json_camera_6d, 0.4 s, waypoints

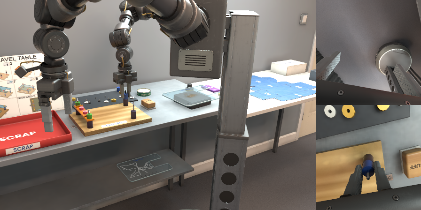R -162 -50 1578, -1 93 36, 85 -18 50, 24. L -271 36 864, -1 93 36, 16 -36 92, 110. Base. Camera 1453, 2 -93 -36
{"right": {"position": [-0.162, -0.050, 1.578], "rotation": [-0.534, -0.314, 0.785, 0.846, -0.181, 0.502], "gripper": 0.024}, "left": {"position": [-0.271, 0.036, 0.864], "rotation": [-0.987, -0.071, 0.144, 0.160, -0.355, 0.921], "gripper": 0.110}, "base": [0.000, 0.000, 0.000]}

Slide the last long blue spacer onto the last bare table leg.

{"right": {"position": [-0.162, -0.056, 1.575], "rotation": [-0.533, -0.314, 0.785, 0.846, -0.181, 0.502], "gripper": 0.031}, "left": {"position": [-0.271, 0.036, 0.864], "rotation": [-0.987, -0.071, 0.144, 0.160, -0.355, 0.921], "gripper": 0.110}, "base": [0.000, 0.000, 0.000]}
